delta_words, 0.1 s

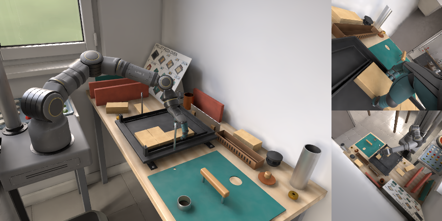R 79 542 798, 2 100 -2, 49 -3 -87, 51, tips 13 7 105, 18 70 105, 3 70 105. Base. Camera 601, 2 48 88, 100 -4 0

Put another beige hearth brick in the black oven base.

R right 0 tipaway 0 close 15t501508500i500495500m500497500 B500500500
